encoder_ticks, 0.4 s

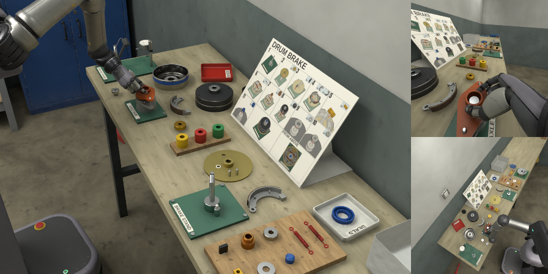R joints 120 -5 24 110 87 72 43, 477 -149 88, 66 -22 -72, -32 -95 0, 20, tips 13 17 104, 13 62 105, 5 38 53, -8 35 48. Torso joints 835. Base. Camera -157 -1414 898, 47 66 -59, 82 -58 0
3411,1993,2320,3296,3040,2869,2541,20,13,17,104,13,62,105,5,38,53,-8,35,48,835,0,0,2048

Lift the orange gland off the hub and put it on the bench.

3489,2020,2345,3338,3068,2883,2499,5,14,28,102,14,50,103,5,38,53,-8,36,47,835,0,0,2048
